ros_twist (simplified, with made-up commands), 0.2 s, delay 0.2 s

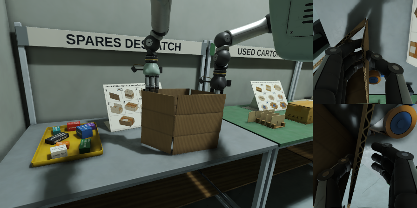R 418 -275 1035, 1 1 -100, 51 -86 0, 33, tips 0 -30 147, 23 21 147, 0 21 147, -23 20 147. L 628 -22 1086, -3 3 -100, 86 -51 -4, 0, tips 0 9 144, 23 -9 147, 0 -7 145, -23 -4 145. Base. Camera 18 515 1247, 70 -67 -25, -68 -73 3

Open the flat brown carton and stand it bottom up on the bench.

right_twist: {linear: {x: -0.045, y: 0.127, z: 0.000}, angular: {x: 0.01, y: 0.01, z: -1.06}}
right_gripper: {position: 0.041}
right_thumb: {thumb_x: 0.000, thumb_y: -0.004, thumb_z: -0.008}
right_index: {index_x: 0.000, index_y: 0.022, index_z: 0.002}
right_middle: {middle_x: 0.000, middle_y: 0.023, middle_z: 0.001}
right_ring: {ring_x: 0.000, ring_y: 0.022, ring_z: 0.000}
left_twist: {linear: {x: 0.000, y: 0.000, z: 0.000}, angular: {x: 0.00, y: 0.00, z: 0.00}}
left_gripper: {position: 0.000}
left_thumb: {thumb_x: 0.000, thumb_y: 0.000, thumb_z: 0.000}
left_index: {index_x: 0.000, index_y: 0.000, index_z: 0.000}
left_middle: {middle_x: 0.000, middle_y: 0.000, middle_z: 0.000}
left_ring: {ring_x: 0.000, ring_y: 0.000, ring_z: 0.000}
cmd_vel: {linear: {x: 0.000, y: 0.000}, angular: {z: 0.00}}
